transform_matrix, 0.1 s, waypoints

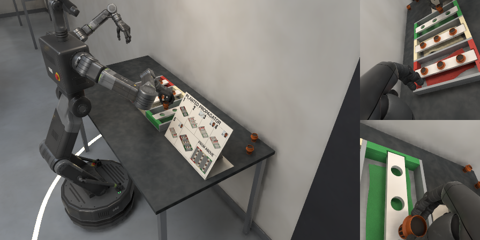R 434 -306 129, 0 0 -100, 80 -60 0, 27, tips 15 24 125, 25 65 126, 7 68 125, -10 43 56, -22 42 51. L 523 296 333, -1 0 -100, -20 98 0, 72, tips 15 -3 124, 24 -90 126, 6 -90 125, -10 -40 66, -21 -39 60. Base. Camera -545 -1579 1157, 53 61 -59, 76 -65 1
right matrix: 0.605 0.797 0.001 0.434 0.797 -0.605 -0.001 -0.306 -0.001 0.001 -1.000 0.129; gripper: 0.027; thumb: 0.015 0.024 0.125; index: 0.025 0.065 0.126; middle: 0.007 0.068 0.125; ring: -0.010 0.043 0.056; little: -0.022 0.042 0.051
left matrix: -0.979 -0.202 -0.007 0.523 -0.202 0.979 0.000 0.296 0.007 0.001 -1.000 0.333; gripper: 0.072; thumb: 0.015 -0.003 0.124; index: 0.024 -0.090 0.126; middle: 0.006 -0.090 0.125; ring: -0.010 -0.040 0.066; little: -0.021 -0.039 0.060
base: 0.000 0.000 0.000

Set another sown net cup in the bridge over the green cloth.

right matrix: 0.599 0.801 0.006 0.477 0.801 -0.599 0.002 -0.314 0.005 0.004 -1.000 0.129; gripper: 0.013; thumb: 0.016 0.034 0.123; index: 0.024 0.058 0.125; middle: 0.006 0.066 0.124; ring: -0.010 0.043 0.055
left matrix: -0.979 -0.202 -0.001 0.523 -0.202 0.979 -0.005 0.296 0.002 -0.005 -1.000 0.333; index: 0.024 -0.091 0.126; little: -0.022 -0.040 0.060
base: 0.001 0.000 0.000
